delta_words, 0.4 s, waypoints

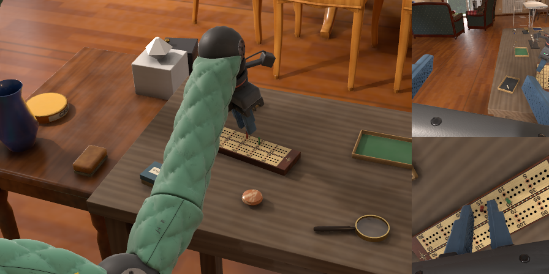R 36 824 1166, 21 96 16, 61 0 -79, 18. L -319 565 1513, 98 7 -19, -20 30 -93, 110. Camera 875, -4 59 81, 100 6 0

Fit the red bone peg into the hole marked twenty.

R right 1 down 9 tipaway 0 L right 0 tipaway 0
